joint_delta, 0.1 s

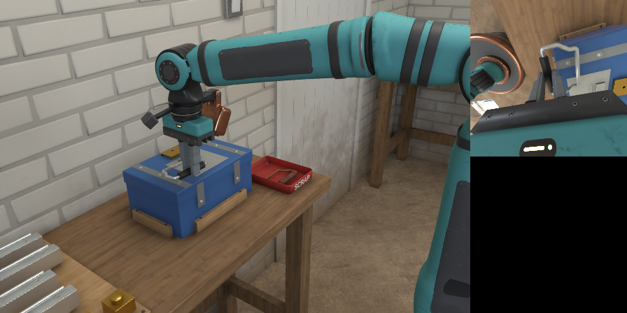R joints -11 -7 106 0 80 102, 577 105 184, 0 1 -100, 100 -2 0, 15. Camera -47 669 603, 60 -68 -43, -76 -64 -4

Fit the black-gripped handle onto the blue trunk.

R565521491495490421485
